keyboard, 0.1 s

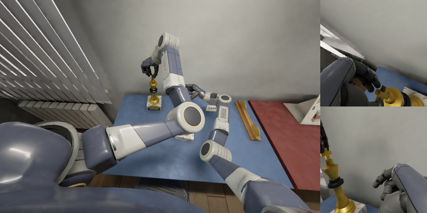R 149 516 483, -87 50 6, -15 -38 91, 39, tips 15 9 124, 15 84 125, 7 43 74, -10 40 66, -21 39 60. L -49 399 526, 0 100 0, 79 0 -61, 19, tips 15 -30 124, 23 -63 125, 6 -64 125, -9 -40 65, -21 -39 60. Base. Head 16 53. Camera 1475, 0 81 59, 100 0 0

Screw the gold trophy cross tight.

R> x1 L> f4 q3 x8 thumb 0 -1 0 index 0 1 0 middle 0 2 0
